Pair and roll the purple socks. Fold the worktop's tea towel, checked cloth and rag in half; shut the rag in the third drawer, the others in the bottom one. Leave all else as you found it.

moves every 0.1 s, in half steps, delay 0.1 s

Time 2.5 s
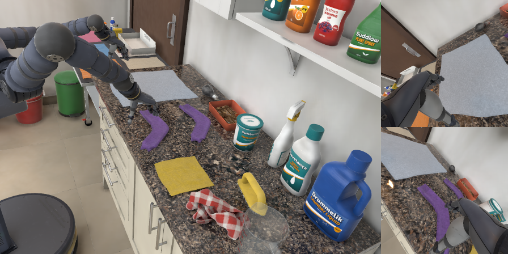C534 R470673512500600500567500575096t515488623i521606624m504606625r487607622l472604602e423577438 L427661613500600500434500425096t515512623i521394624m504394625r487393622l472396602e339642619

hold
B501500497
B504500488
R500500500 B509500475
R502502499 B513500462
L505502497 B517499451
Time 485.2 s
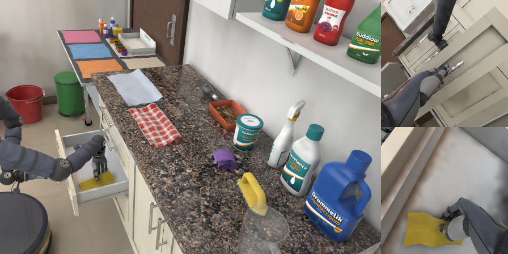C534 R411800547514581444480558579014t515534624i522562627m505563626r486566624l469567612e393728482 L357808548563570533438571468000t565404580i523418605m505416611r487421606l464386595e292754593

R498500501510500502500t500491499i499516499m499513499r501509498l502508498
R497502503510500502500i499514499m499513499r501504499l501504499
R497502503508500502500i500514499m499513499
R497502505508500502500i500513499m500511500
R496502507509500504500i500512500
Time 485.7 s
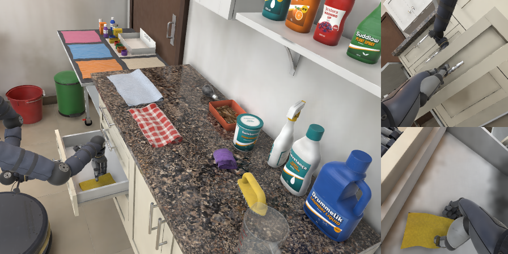C534 R411798548513587452478550584058t515510624i521581624m503584624r487583621l472585609e394728477 L357808548563570533438571468000t565404580i523418605m505416611r487420606l464386595e292754593

R496502509513500505500
R496502509516500504500m500503501
R496500507518500504500m500500501
R496494507521502505500i501503500m500498501
R498488508525502506500i501499501m500495501
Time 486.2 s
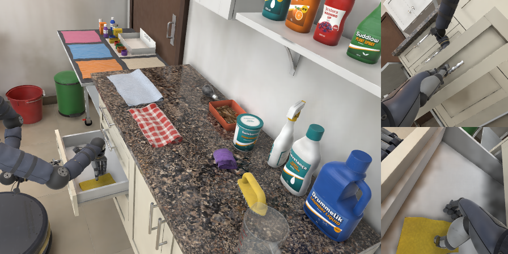C534 R410798551509593465477536590065t515510624i521591624m504589625r487583621l472585609e393731471 L357808548563570533438571468000t565404580i523418605m505416611r487420606l464386595e292754593

R499478504529500509500i500493501m500494500
R500468500531500509500i500493501
R501460494531500507500i500494500
R503454488531500507500
R504450482529500509500
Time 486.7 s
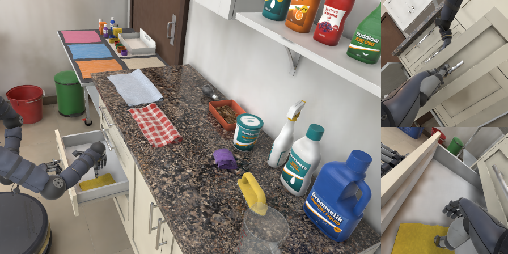C534 R410792552503599488476512596059t515510624i521584626m504583625r487583621l472585609e393732461 L357808548563570533438571468000t565404580i523418605m505416611r487420606l464386595e292754593

R504452482527500506500
R503470488516500504500
hold
hold
R500500500500500500500
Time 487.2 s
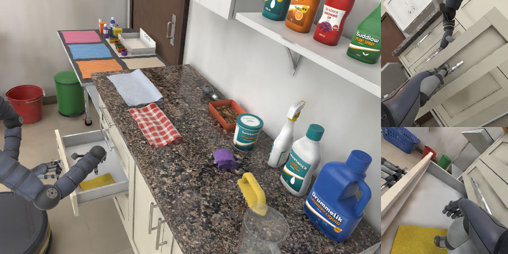C534 R410783550499600507476493597058t515510624i521583625m504583625r487583621l472585609e392733450 L357808548563570533438571468000t565404580i523418605m505416611r487420606l464386595e292754593

R500502500502498500500
R503520497504492501500
R507540496503488503500
R508546494503486503500
R508542494506486501500
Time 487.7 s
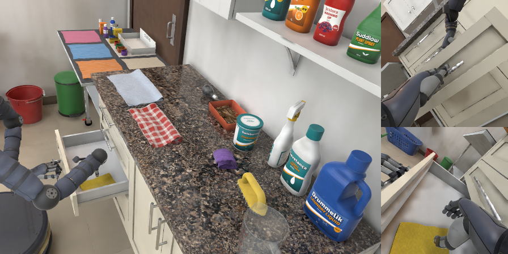C534 R411787549497600508471491595058t515510624i521583625m504583625r487583621l472585609e391734451 L357808548563570533438571468000t565404580i523418605m505416611r487420606l464386595e292754593

R505538495504488501500
R505532497502492500500
R502526499
R500522498
R500518500
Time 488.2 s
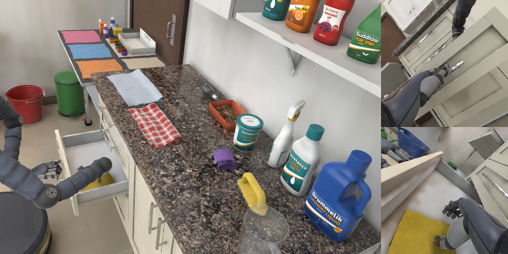C534 R412797548495599511463488592058t515510624i521583625m504583625r487583621l472585609e389737455 L357808548563570533438571468000t565404580i523418605m505416611r487420606l464386595e292754593

R500516500
R500516500
R498514500
R498510500
R498512500
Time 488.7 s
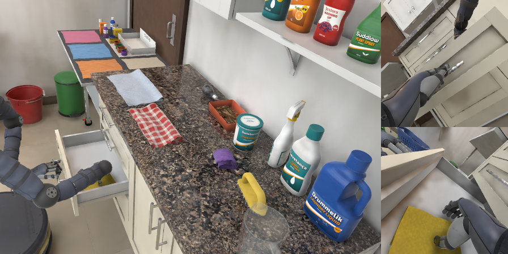C534 R413801548496599511463488592058t515510624i521583625m504583625r487583621l472585609e388738456 L357808548563570533438571468000t565404580i523418605m505416611r487420606l464386595e292754593

Rt500501500
R498512501
R494512507
R491510512t499502500
R488510518
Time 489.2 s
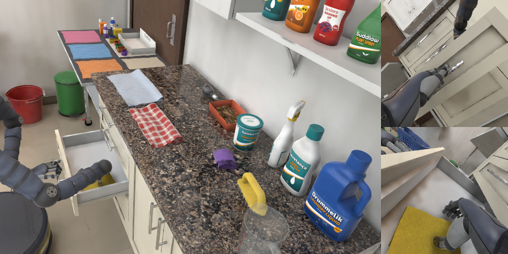C534 R413801549496599510463489592060t515508624i521583625m504583625r487583621l472585609e388738457 L357808548563570533438571468000t565404580i523418605m505416611r487420606l464386595e292754593

R485510521t500505501
R484510523t501506501
R484510523
R488510516t502507500
Rt502507500
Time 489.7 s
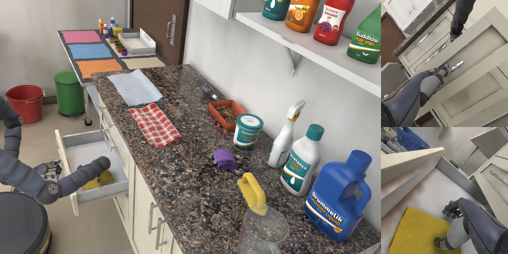C534 R410801555496599510463489592060t514508625i521583625m504583625r487583621l472585609e388738461 L357808548563570533438571468000t565404580i523418605m505416611r487420606l464386595e292754593

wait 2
Rt502505500
hold
R495508503t502504500
R491506510t502502500
R490504516
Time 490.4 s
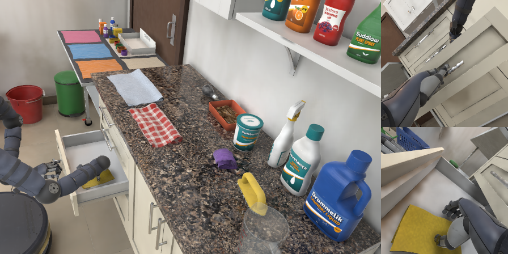C534 R409801556496599510463489592055t515513624i521583625m504583625r487583621l472585609e388738462 L357808548563570533438571468000t565404580i523418605m505416611r487420606l464386595e292754593

R489504520t502501501
R489504522t501500501
R486504523502500500500
R486504525t500501500
R486506525t500501500
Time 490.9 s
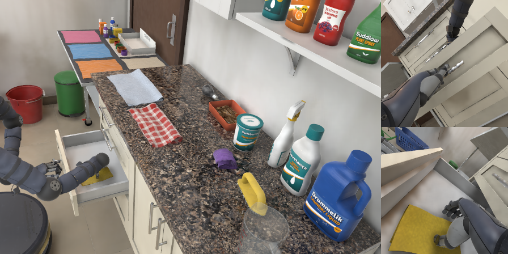C534 R406801562496599511462489592057t516511625i521583625m504583625r487583621l472585609e387738467 L357808548563570533438571468000t565404580i523418605m505416611r487421606l464386595e292754593

R485506527
R483506529
R485506527
R486506525
R486506523
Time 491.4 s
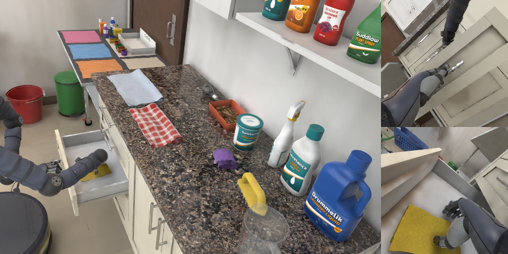C534 R403801569496599511462489592058t516510625i521583625m504583625r487583621l472585609e386738473 L357808548563570533438571468000t565404580i523418605m505416611r487421606l464386595e292754593

R486506523t500502499
R487506520
R490506516
R493504511t500502500
R494502507
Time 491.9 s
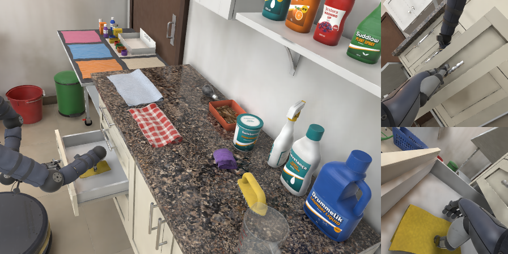C534 R401801574496599511462489592058t515511624i521583625m504583625r487583621l472585609e385738477 L357808548563570533438571468000t565404580i523418605m505416611r487421606l464386595e292754593

R495498505
R497490503
R500482502
R500474500t500499500
R500470498
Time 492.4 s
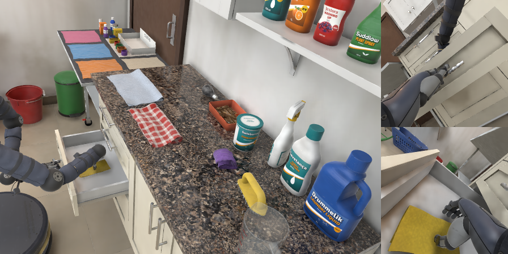C534 R400798575496599511463488592056t515512624i521583625m504583625r487583621l472585609e386737477 L357808548563570533438571468000t565404580i523418605m505416611r487421606l464386595e292754593

R501466496502502500500
R499460494502506500500
R500452490500508500500
R503446486500508500500
R504442484501510502500
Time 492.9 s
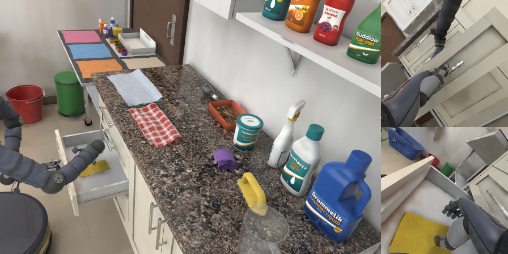C534 R400789574496599512466487593057t515511624i521583625m504583625r487583621l472585609e389736472 L357808548563570533438571468000t565404580i523418605m505416611r487421606l464386595e292754593

R504436482501512502500
R505430481502512500500
R503446486500510500500
R501476494
hold
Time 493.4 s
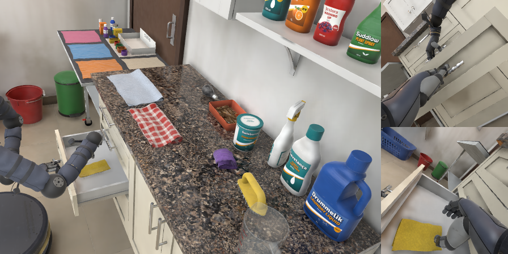C534 R401772570497599513476486596057t515511624i521583625m504583625r487583621l472585609e393732464 L357808548563570533438571468000t565404580i523418605m505416611r487421606l464386595e292754593

hold
R499494496502500500500
R499466477504508501500
R502438455506518501500
R505432442508524502500
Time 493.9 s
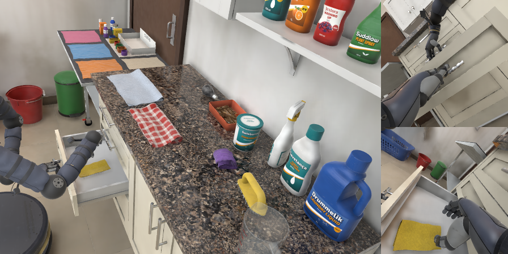C534 R401770568497599514478485596057t515511624i521583625m504583625r487583621l472585609e394731461 L357808548563570533438571468000t565404580i523418605m505416611r487421606l464386595e292754593

R506444438506526501500
R508460438506526499500
R509474436506526499500e475512430
R510480432506526499500e445550446
R512482431506526499500e420574463
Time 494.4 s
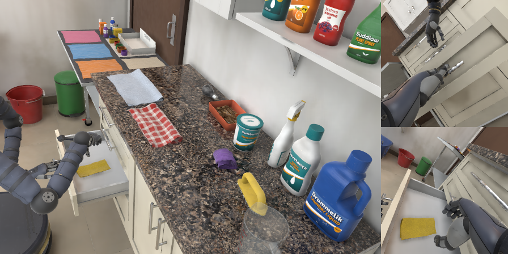C534 R404756550501598522503478597057t515511624i521583625m504583625r487583621l472585609e388734438 L357808548563570533438571468000t565404580i523418605m505416611r487421606l464386595e292755593

R513484427504528499500e412572473
R515486426504530499500e413560476
R516488424504530499500e415550478
R519490420504530499500e419542479
R521492419505530497500e423534480
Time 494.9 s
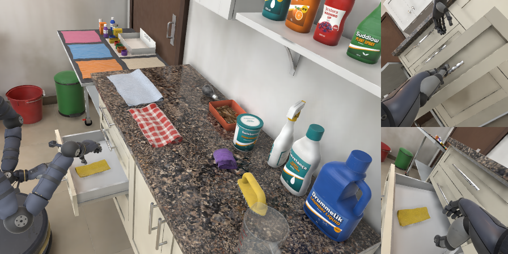C534 R408751530509596526529472592057t515511624i521583625m504583625r487583621l472585609e365749431 L357808548563570533438571468000t565404580i523418605m505416611r487421606l464386595e292754593

R522494417505530497500e425528480
R522494415505532497500e422528492
R523496413505534497500e414534515
R525498411503534497500e413536539
R524500413502532499500e424532552
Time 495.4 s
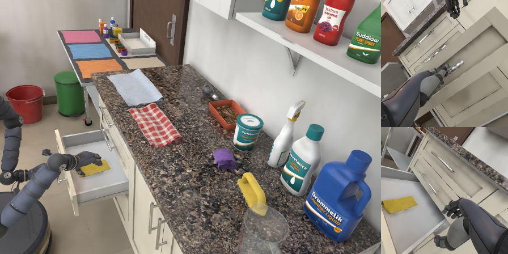C534 R414749507519594527554467578057t515511624i521583625m504583625r487583621l472585609e343758432 L357808548563570533438571468000t565404580i523418605m505416611r487421606l464386595e292755593

R517502444502520500500e456520539
hold
hold
R500500502
hold
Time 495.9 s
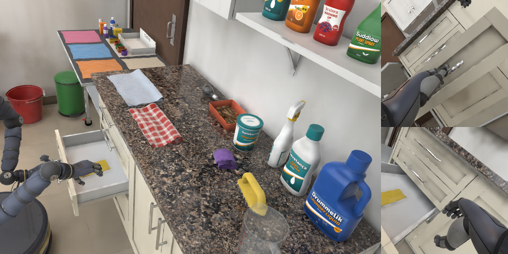C534 R417749497522594526563466570057t515511624i521583625m504583625r487583621l472585609e338760436 L357808548563570533438571468000t565404580i523418605m505416611r487421606l464386595e292754593

L506500501
L513500505
L520498511501500496500
L524498512i500501500
L525500514
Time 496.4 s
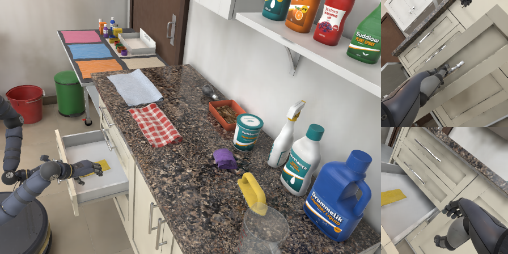C534 R417749497523594526562466570057t515511624i521583625m504583625r487583621l472585609e338760436 L360807549564569534439573468000t565404580i523419605m505417611r487421606l464387596e293754593

L533500518500500498500l499497497
L538500521l499496496
L544500523
L547500526500500498500l499496496
L551500526e525490506
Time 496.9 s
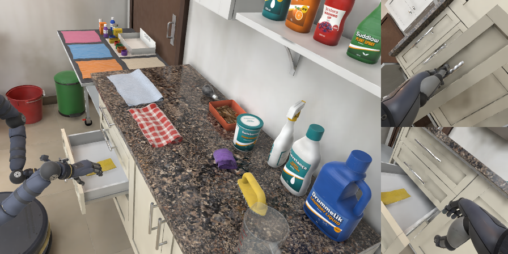C534 R417749498523594526562466570057t515511624i521583625m504583625r487583621l472585609e338760436 L370807554566567534441574469000t565404580i523420605m505418610r487421606l464386595e297753594

L553500527502500499500l499496496e530488505
L555500529502500499500e528488504
L557500530500500498500l499496496e526488504
L559500530500502498500l500498498
L560500533501500496500l500501500
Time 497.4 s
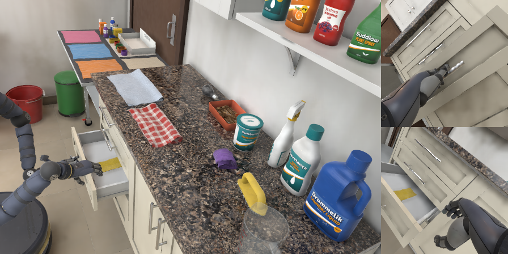C534 R417749498523594526562466570057t515511624i521583625m504583625r487583621l472585609e338760436 L382808560567565535443576470000t565404580i523420605m505418610r487421606l463383592e302751594

L560500533503500497500l501502502
L559500530
L557498530500500498500
L555500529500500498500l500501500e530488495
L553500529502500499500e530488493
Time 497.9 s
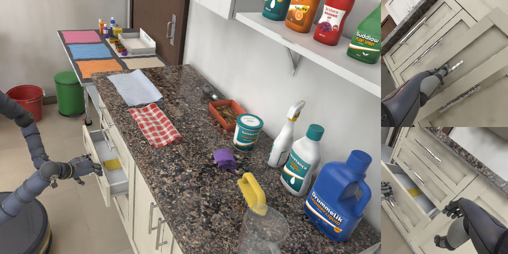C534 R417749498523594526562466570057t515511624i521583625m504583625r487583621l472585609e338760436 L398808568570562536445579471000t564404580i523420605m505419610r487421606l464386595e310748592

L551498528502502499500e527490490
L547500526500502498500l500499500e523492489
L544500523500500498500l500501501e524492487
L540498522502500499500l500500501
L535498518502500499500
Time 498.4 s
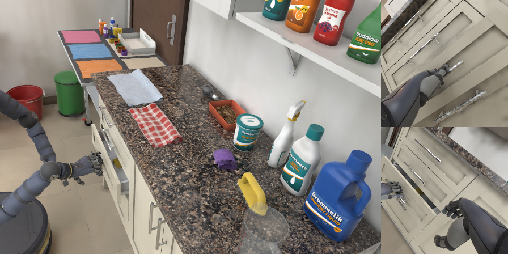C534 R417749498522594526562466570057t515511624i521583625m504583625r487583621l472585609e338760436 L409808574572559537447580473000t564404579i523420605m505419610r487421606l464387596e315746589

R500500500 L531498518
L527500515500500498500
L523500514
L522500511
L520498511
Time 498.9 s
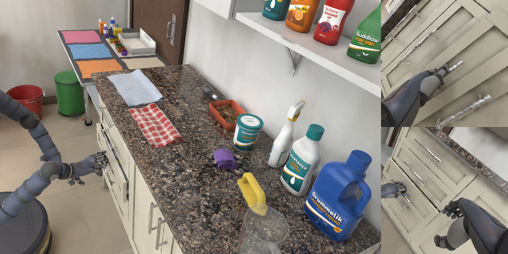C534 R417749497523594526562466570057t515511624i521583625m504583625r487583621l472585609e338760436 L415808577573558537449582473000t564404579i523420605m505419610r487421606l464386595e318746586

L518498510502500500500
L516500510
L511500507500500500500
hold
hold
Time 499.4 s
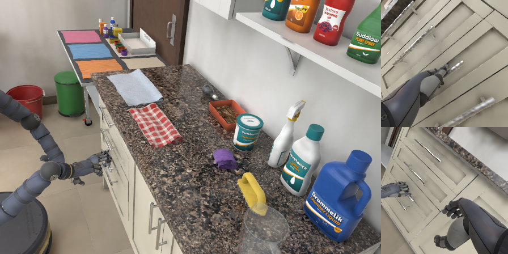C534 R417749498522594526562466570057t515511624i521583625m504583625r487583621l472585609e338760436 L418808579573557538449582474000t564404580i523420605m505416611r487421606l464386595e320746584

hold
hold
L504500501
L505500503
L507498504
L507500504
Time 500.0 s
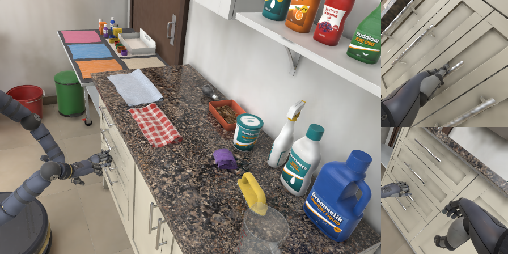C534 R417749497522594526562466570057t515511624i521583625m504583625r487583621l472585609e338760436 L419808579573558538449582474000t564404580i523420605m505416611r487421606l464386595e320745584

L505500503
hold
hold
hold
L495496497
L489492493
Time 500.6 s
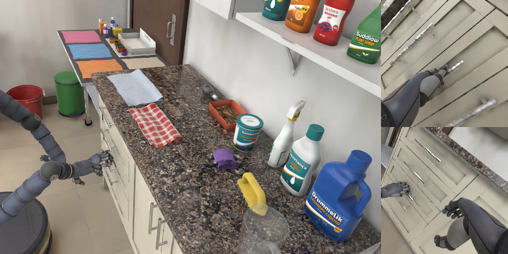C534 R417749498522594526562466570057t515511624i521583625m504583625r487583621l472585609e338760436 L420807580573558538449582474000t564404580i523420605m505416611r487421606l464386595e321745584

L491488496
L498482500500500498500
L502476500
L500472500503500497500
L500472500503500497500
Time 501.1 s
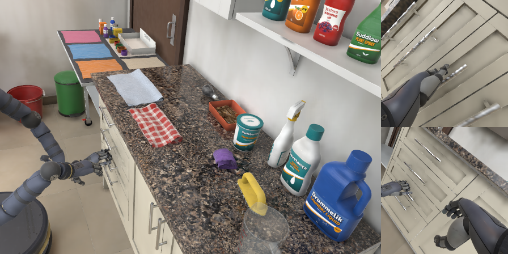C534 R417749498522594526562466570057t515511624i521583625m504583625r487583621l472585609e338760436 L418803579573557538450582474000t564404580i523420605m505416611r487421606l464386595e320744588

L498476500503500495500
L491482494504500493500
L480488489504500491500e497502503
L471494485505500489500
L463498481505500489500
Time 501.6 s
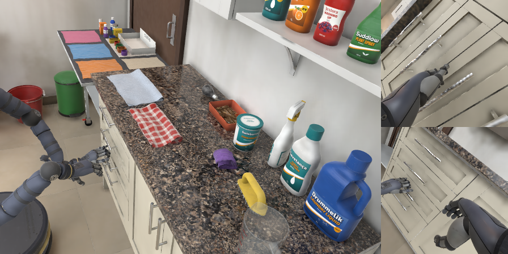C534 R417749498522594526562466570057t515511624i521583625m504583625r487583621l472585609e338760436 L416798578577551540455586477000t564404580i523420605m505416611r487421606l464386595e318744590

L456502477507500489500
L456500475507500489500
L471502483504500493500
L489500493
hold
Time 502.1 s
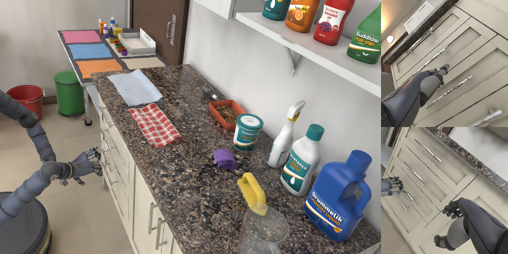C534 R417749498522594526562466570057t515511624i521583625m504583625r487583621l472585609e338760436 L406797573580542542462591481000t564404580i523420605m505416611r487421606l464386595e314747589

L500500500
hold
R500508500e498508501 L500508500e504506501
R500522500e498522501 L500522500e504520501
R500538500e498536501 L502536500e502534500
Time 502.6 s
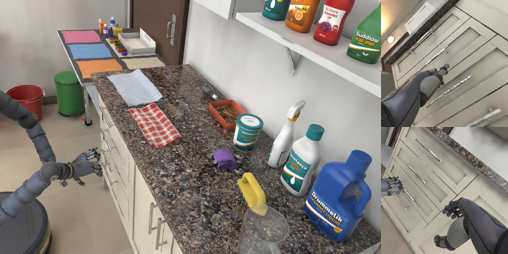C534 R417752497523594526562466570057t515511624i521583625m504583625r487583621l472585609e338762437 L406800573580542542462591481000t564404580i523420605m505416611r487421606l464386595e315749589

R500548500e494542501 L500548500e499544494
R500550500e492542500 L500552500e500546492
R500544500e496542499 L500546500e501544496
R500542500e498542500 L500542500e500542500
R500540500e500542500 L500540500e500542502
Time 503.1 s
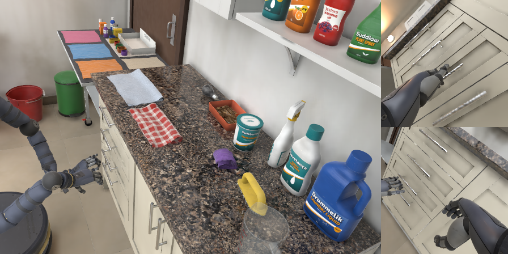C534 R417764497523594526562466570057t515511624i521583625m504583625r487583621l472585609e336773437 L406812573580542542462591481000t564404580i523420605m505416611r487421606l464386595e315761588

R500542500e500542500 L500542500e500542500
R500540500e500542500 L500540500e500542502
R500540500e500542500 L500538500e500540502
R500538500e502540500 L500538500e501540504
R500530500e508540500 L500530500e502536511
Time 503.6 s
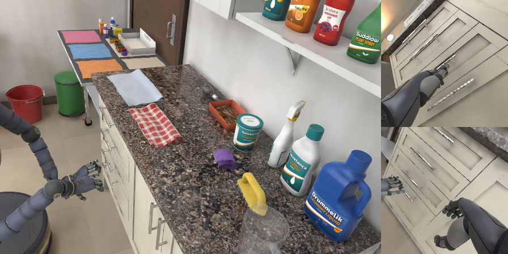C534 R417774497523594526562466570057t515511624i521583625m504583625r487583621l472585609e336782437 L406822573580542542462591481000t564404580i523420605m505416611r487421606l464386595e315770588

R500516500e508528500 L500518500e500524510
Re504512499
hold
hold
hold
L502500500
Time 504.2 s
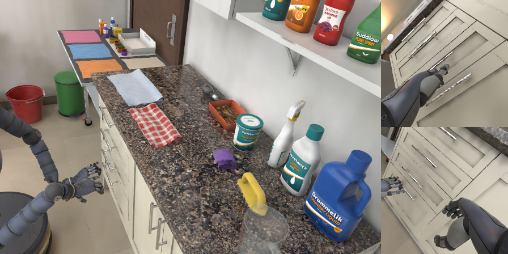C534 R417777497523594526562466570057t515511624i521583625m504583625r487583621l472585609e338788437 L407825573580542542462591481000t564404580i523420605m505416611r487421606l464386595e315775589

L519500508
L537500517
L542498520
L539498519
L531500518
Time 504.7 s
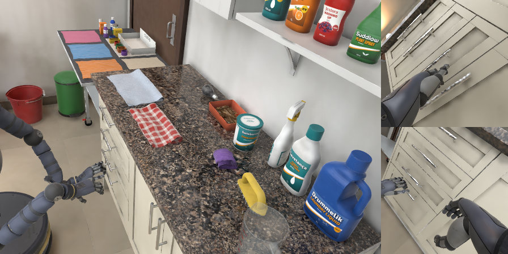C534 R417777497522594526562466570057t515511624i521583625m504583625r487583621l472585609e338788437 L415825577580542542462591481000t564404580i523420605m505416611r487421606l464386595e319774586

L525502514
L520506511
L515508508
L508512502
L502514500
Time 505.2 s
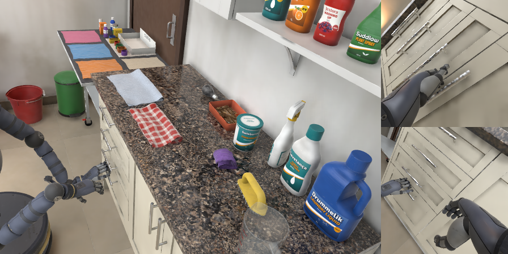C534 R417777497522594526562466570057t515511624i521583625m504583625r487583621l472585609e338788437 L420827579580542542462591481000t564404580i523420605m505416611r487421606l464386595e321774581

L500518500500502500500
L500520500
L500524500
L500526498
L498518500
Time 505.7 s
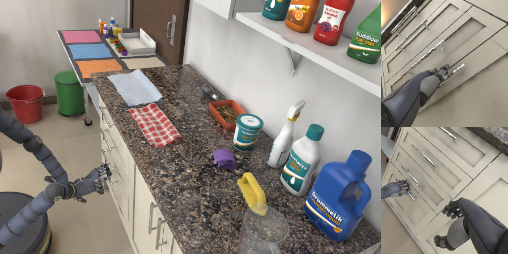C534 R417777497522594526562466570057t515511624i521583625m504583625r487583621l472585609e338788437 L420833579581542541462591481000t564404580i523419605m505416611r487421606l464386595e322776572

hold
hold
hold
L495500497500500502500
L491502494
L487502493498500501500e483506519
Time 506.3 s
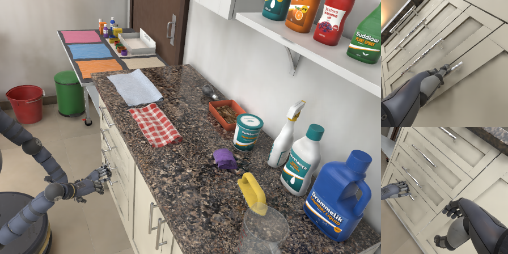C534 R417777497522594526562466570057t515511624i521583625m504583625r487583621l472585609e338788437 L419834579580543541461590481000t564404580i523419605m505416611r487421606l464386595e322776573

L482500490497500503500e478512526
L478500489e479508528
L475500486500500502500e482506523
L471500485500500502500
L467500482498500501500
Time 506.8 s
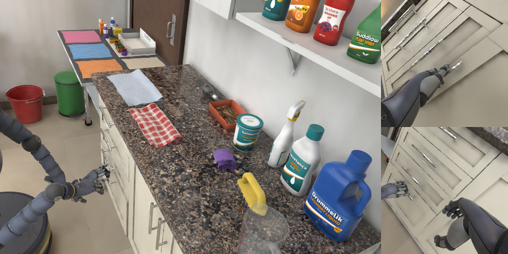C534 R417778497522594526562466570057t515511624i521583625m504583625r487583621l472585609e338788437 L416834577579547540458588479000t564404580i524418606m505416611r486420607l464386595e318777579

L467500482498500501500
L467500482500500502500
L465500484499500504500
L461500481
L459500480497500503500
